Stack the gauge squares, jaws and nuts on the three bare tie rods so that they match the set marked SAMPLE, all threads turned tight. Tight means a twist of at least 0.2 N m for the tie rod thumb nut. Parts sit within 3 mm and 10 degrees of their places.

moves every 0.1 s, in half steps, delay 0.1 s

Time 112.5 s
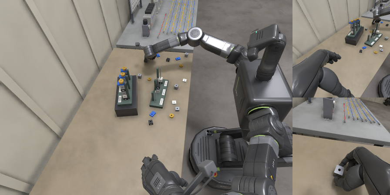C550 R479715524463591521549500587014t515525624i515565626m507543574r490541566l479539560e561654495 L502637290527590533577500436096t515512623i521394624m504394625r487393622l472396602e562643274

Ri500499500
Rt500504500
R503496500i501493498r500500499l500500499
R503482500500498500500t501509498i502487497m500500497r500500497l500500498
R503464498t502513496i503483494l501500497
R508442484501496502500i502486495m500500497r500500497
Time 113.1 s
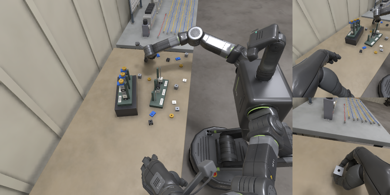C550 R479713524464591520549500587010t515527625i516561626m507543573r490541565l479539559e562653495 L502637290527590533577500436096t515512623i521394624m504394625r487393622l472396602e562643274

R517428466500492500500t502516496i502485495m500500497r500500497l501501497
R524426451500492500500m500500497
R529432437500492500500m500500497r500500497l500500498
R530442429500492500500m500500497r499500497l500500498
R531446426500492500500
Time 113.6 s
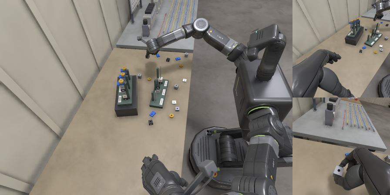C550 R484695511462590519543500590010t515527624i515561625m507543568r491540561l479539555e567642498 L502637290527590533577500436096t515512623i521394624m504394625r487393622l472396602e562643274

R533450425499492498500m500500497r500501497l500501498
R533452422499492498500
R535454421500492500500m500500497r500501498l500501498
R533454420498492501500e505464479
R533458420497492500500
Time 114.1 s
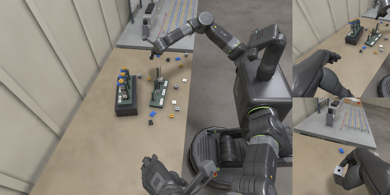C550 R493682489460590516535499594010t515528624i515561625m507544564r490541557l479541552e571633496 L502637290527590533577500436096t515512623i521394624m504394625r487393622l472396602e562643275

R535460418499492498500m500501499r500501499l500501499e504458468
R535460418499492498500e504454460
R535462421500492500500e507450455
R533468425500492500500e508452453
R529474435499492498500e506464461
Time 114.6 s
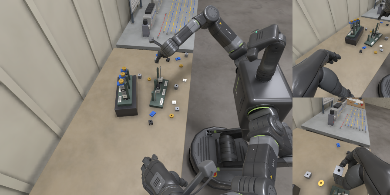C550 R501672467459590512528499596010t515528624i515561625m507544563r490542556l478542551e572620487 L502637290527590533577500436096t515512623i521394624m504394625r487393622l472396602e562643275

R522486452499494498500
R515496472500494500500
R509500489
hold
hold
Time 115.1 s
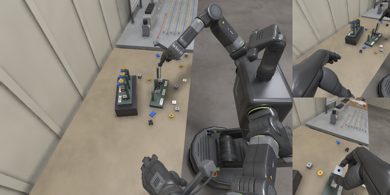C550 R505670457459591511524499597010t515528624i515561625m507544563r490542556l478542551e573615482 L502637290527590533577500436096t515512623i521394624m504394625r487393622l472396602e562643275

hold
R502504503
R502510503
R502516503
R502518503
R504512502
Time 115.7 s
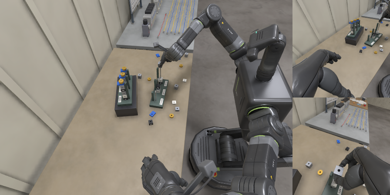C550 R505673457459591511524499597010t515528624i515561626m507544563r490542556l478542551e573616482 L502637290527590533577500436096t515512623i521394624m504394625r487393622l472396602e562643275

hold
hold
R502526503
R501554502
R501566502
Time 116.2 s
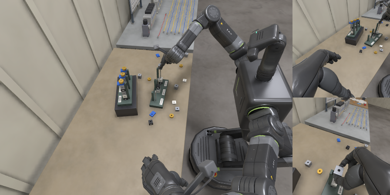C550 R505678457459591510523499597010t515528624i515561626m507544563r490542556l478542551e572618482 L502637290527590533577500436096t515512623i521394624m504394625r487393622l472396602e562643275

R503564500
R503564500
R503560500
R503544500e488514497
R504526502
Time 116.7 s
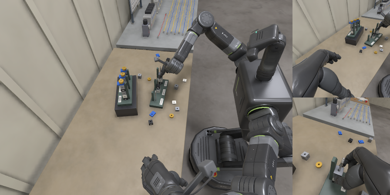C550 R505696457459591511524499597010t515528624i515561626m507544563r490542556l478542551e566626483 L502637290527590533577500436096t515512623i521394624m504394625r487393622l472396602e562643275

hold
R501500502
hold
hold
Rt501511497i502488497r500501500
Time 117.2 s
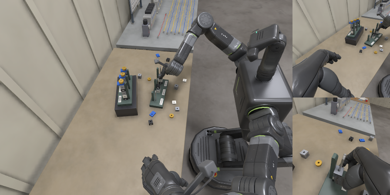C550 R505698457459591511523499597010t515528624i515561626m507544563r490542556l478542551e565626482 L502637290527590533577500436096t515512623i521394624m504394625r487393622l472396602e562643275

Rt500504499i500496499
R503496500t500499500i500501500r500499500
R504494502t500499500r500499500
R510486500t500498500i500501500
R520478503500502500500t500498500i500502500
R533466516498506501500t500495500i499507500m500500502r500500501l500499501
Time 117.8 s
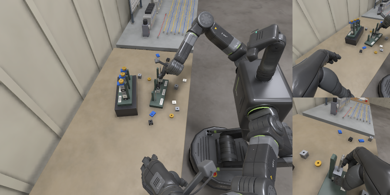C550 R506696457459591511524499597014t515525624i515564626m507544563r490542556l478542551e565626483 L502637290527590533577500436096t515512623i521394624m504394625r487393622l472396602e562643275

R544462535498508501500t501490500i500512500m500497504r500498503
R542476566500508500500t501490500m499499507r500499506l500498505
R536498592499508498500t500496500m499500506r500499504
R528516601499510498500i500502499m500501506r500500503l501498504
R522522603500510500500t500502500m500501505r500500502l501500504e544518557
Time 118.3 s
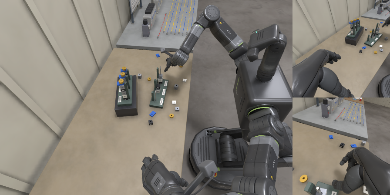C550 R516691473460591512531501595029t515516625i515576626m506543570r491540561l478539555e576623494 L502637290527590533577500436096t515512623i521394624m504394625r487393622l472396602e562643275

R518526600502508499500l501500504e543520553
R518528600502508499500t500501500m500500502r499500502e542526551
R515532600500508500500r499500502e541544557
R513532601500510500500r500500502e541554557
R511532595501510502500r500500502e539556551
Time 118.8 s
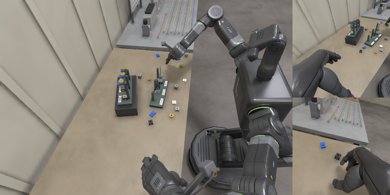C550 R520700500461591516538500593027t515518624i515576625m506543574r490540564l479539560e588631510 L502637290527590533577500436096t515512623i521394624m504394625r487393622l472396602e562643275

R510530586501508502500e534552540
R507524569501508502500e523536525
R507516547500506500500e513526515
R505506524500504500500e506516508
R503500508
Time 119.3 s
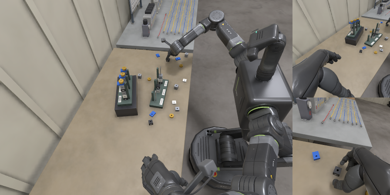C550 R522707519463591518544500590027t515518624i515576625m506543574r490540566l479539560e596643520 L502637291527590533577500436096t515512623i521394624m504394625r487393622l472396602e562643275

hold
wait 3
R502500499
hold
hold
hold
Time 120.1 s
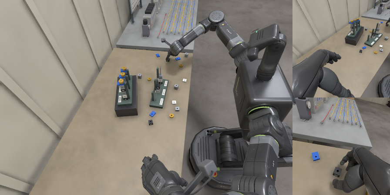C550 R522707519462591519545500589027t515518624i515576625m506543574r490540566l479539560e596644520 L502637290527590533577500436096t515512623i521394624m504394625r487393622l472396602e562643275

R505516514500498500500t500505500i500496500e505516507
R506534523e510534515
R505540521t500505500i500496500e507534513
R503536510t500505500i500496500e499522506
R502522503t500504500i500496500e498506501
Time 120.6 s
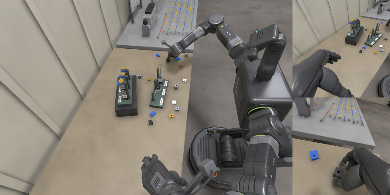C550 R523714522462591518544500590020t515522625i515572625m506543574r490540566l479539560e597649522 L502637291527590533577500436096t515512623i521394624m504394625r487393622l472396602e562643275

R503506500t500504500i500496500e501502502
Rt500505500i500496500
Rt500505500i500496500
Rt500505500i500496500
Rt500505500i500496500
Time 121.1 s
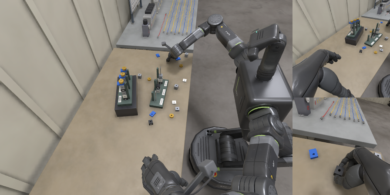C550 R523716522462591518544500590011t515529625i515566625m506543574r490540566l479539560e597650522 L502637290527590533577500436096t515512623i521394624m504394625r487393622l472396602e562643275

Rt500502499i500499500
R503496500t500507497i501494498m500500498r500500499l500500499
R502484499500498500500t501512496i502488497m500500497r500500497l500500497
R500466497500496500500t501514496i502486496m500500497l501500497
R497442482501496502500m500500497r500500497
R493424466501494502500m500500497r500500497l501501497
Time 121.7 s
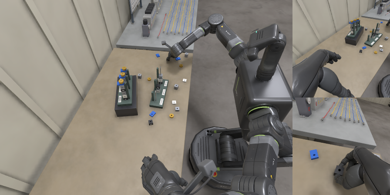C550 R523713522462591518543500590008t515531624i516565625m507543572r490540563l479539557e598649523 L502637291527590533577500436096t515512623i521394624m504394625r487393622l472396602e562643275

R486420443500492500500m500500497
R482426427500492500500m500500497r500500497e465454468
R478434417500494500500m500500497r500501497l500500498e457442457
R477438413500494500500
R478442410500494500500m500500497r500501497l500500498
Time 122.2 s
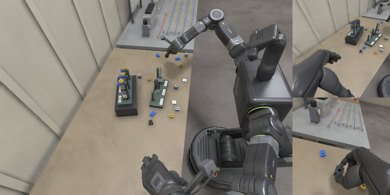C550 R518693506461591516537500593008t515531624i516565625m507544567r490540559l479540554e592638516 L502637290527590533577500436096t515512623i521394624m504394625r487393622l472396602e562643275

R479446409500494500500e453456445
R478448407500492500500e457448437
R477450406498492501500m500501498r499501499l500501499e465440427
R477452406497492500500e465448424
R478454407499492498500e469454422
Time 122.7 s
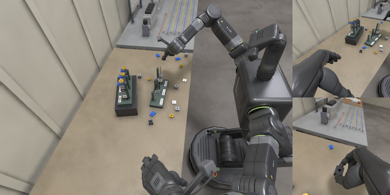C550 R511679480460590513531500595008t515531624i516565625m507544564r490541557l479540552e580624500 L502637290527590533577500436096t515512623i521394624m504394625r487393622l472396602e562643275

R479460416500492500500t502513496r500502499l500501499e475458424
R483472431500494500500e480472438
R488486452498494501500e484488460
R495496472498494501500
R499500488
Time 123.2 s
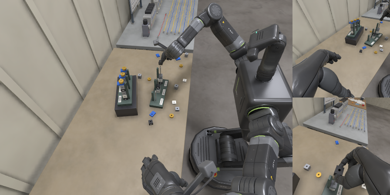C550 R505671459459591511525500597009t516531624i515565625m507545563r490543556l478542551e574616483 L502637290527590533577500436096t515512623i521394624m504394625r487393622l472396602e562643275

hold
hold
hold
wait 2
R503496505
hold
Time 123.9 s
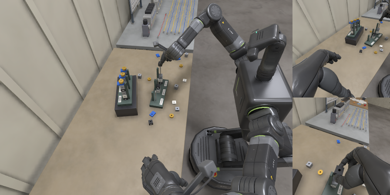C550 R505671457459591510523500597009t516531624i515565625m507545563r490543556l478542551e573616482 L502637290527590533577500436096t515512623i521394624m504394625r487393622l472396602e562643275

hold
hold
R502504499
R502508496
R502508499
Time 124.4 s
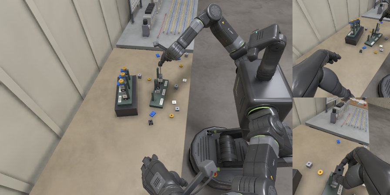C550 R505672457459591510523500597009t516531624i515565625m507545563r490543556l478542551e573616482 L502637290527590533577500436096t515512623i521394624m504394625r487393622l472396602e562643275

R503506500
R503512500
R504518502
R502512503
hold
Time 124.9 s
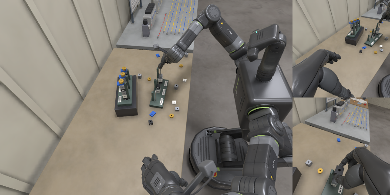C550 R505675457459591510523500597009t516531624i515565625m507545563r490543556l478542551e572617482 L502637290527590533577500436096t515512623i521394624m504394625r487393622l472396602e562643275

hold
hold
R503526500
R503554500
R501564502
R501560502
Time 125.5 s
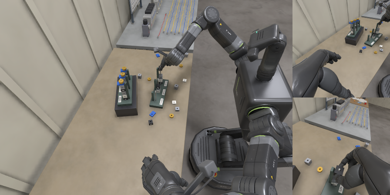C550 R505681457459591510523500597009t516531624i515565625m507545563r490543556l478542551e570620482 L502637290527590533577500436096t515512623i521394624m504394625r487393622l472396602e562643275

R504544502
R504524502
R503508500
R503502500
hold
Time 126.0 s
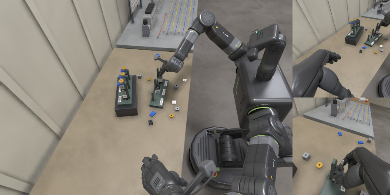C550 R505692457459591510523500597009t516531624i516565625m507545563r490543556l478542551e567624483 L502637290527590533577500436096t515512623i521394624m504394625r487393622l472396602e562643275

hold
Rt501506498i501493498
R501498502t499500500i500500501
R501496502t500499500i500501500
R506494501t500499500i500502500
R514492500500502500500t500498500i500502499
R528490495500506500500t500497500i500503500
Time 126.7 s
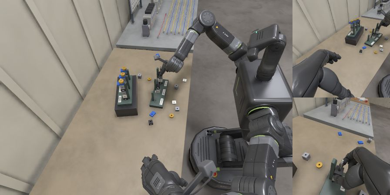C550 R505691457459591510524500597012t516529624i516567625m507545563r490543556l478542551e567624483 L502637290527590533577500436096t515512623i521394624m504394625r487393622l472396602e562643275

R551492486500510500500t500490500i500508500m500499504r500498504l500499503e509482491
R568498478500514500500m500498507
R571518472500516500500m500499509r500498507l501498506
R564538469500518500500r500500504l500499503
R557554469500518500500m499501504r500500504l500500503
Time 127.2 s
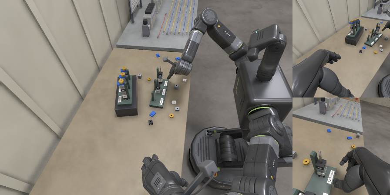C550 R520693451460591515534500594025t516519624i515575625m507543571r490541561l478540555e568621481 L503637290527590533577500436096t515512623i521394624m504394625r487393622l472396602e562643275

R547558469500516500500r500500502l500500502
R537552476499514498500t499499500m500500502r500500502
R527540483499512498500m500500501r500500502
R516520491i499501500l501500501
Rr500499501
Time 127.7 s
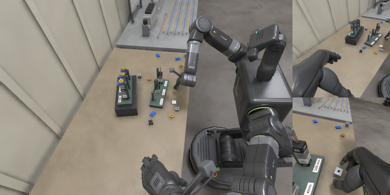C550 R530707444463591520547500588026t515518624i516575625m506543574r490541565l478540558e560627474 L502637290527590533577500436096t515512623i521394624m504394625r487393622l472396602e562643275

Rr500499501
Rl500499501
R502500503t500503500i500497500
R504514512500502500500t500505500i500495500
R505528521
R503534518t500504500i500495500
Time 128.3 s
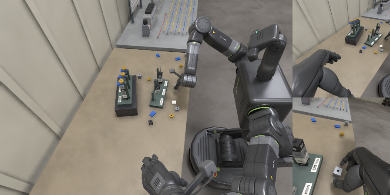C550 R531709445463591520547500588022t515521624i515573625m506543574r490540566l478539559e560628474 L502637290527590533577500436096t515512623i521394624m504394625r487393622l472396602e562643275

R503532508t500503500i500495500e490514497
R502518503t500503500i500495500e494504492
Rt500504500i500495500
R503498500t500504500i500495500
Rt500504500i500495500
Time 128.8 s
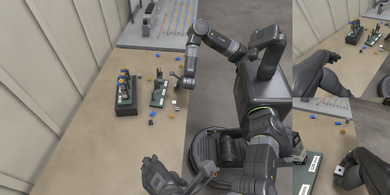C550 R531715447463591520547500588014t515526624i515566626m506543574r490540566l478539559e558631474 L502637290527590533577500436096t515512623i521394624m504394625r487393622l472396602e562643275

Rt500504500i500495500
Rt500501500i500498500
Rt500506499i501493498m500500499r500500499l501500499
R501496502t501511497i502488496m500500497r500500497l501500497
R501482502498498501500t501514496i502485495
R500464503498496501500i502487496m500500497r500500497
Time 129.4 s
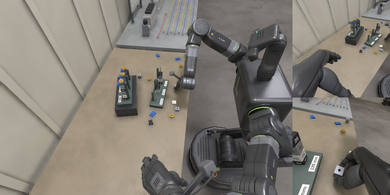C550 R531714447463591520547500588010t515528624i515562625m506544572r490540564l479539558e558631474 L502637290527590533577500436096t515512623i521394624m504394625r487393622l472396602e562643275

R496438505500494500500t501515496i502486496m500500497r500500497l501501497
R489418508500490500500m500500497
R475408513500488500500m500500497r500500497e539454516
R464404518500490500500t502515496m500500497r500500497l500500498e547442503
R455404520501490502500e543448499
